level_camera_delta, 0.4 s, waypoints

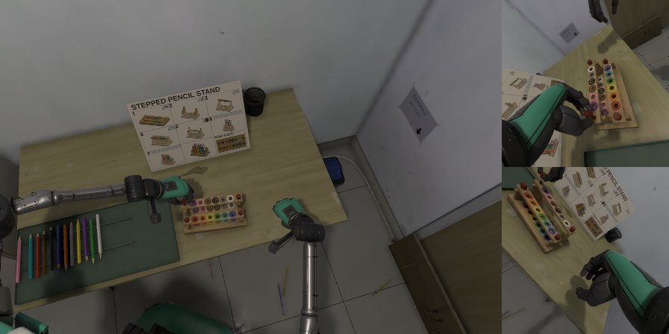R 115 1037 316, 10 99 7, -50 -1 87, 24, tips 15 27 124, 21 66 125, 4 66 126, -13 67 122, -28 69 110. L -226 1053 383, 0 100 -1, -88 -1 -47, 8, tips 15 -35 124, 24 -59 125, 6 -58 125, -10 -43 56, -22 -42 51. Base. Camera 1937, 1 90 44, 100 -1 0

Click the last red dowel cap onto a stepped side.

R500500500500500500501t500500500i500500500r500499500l500500500 L499502500500500500492t501490497i499505499m500505498r500501500l501500500 B500500500
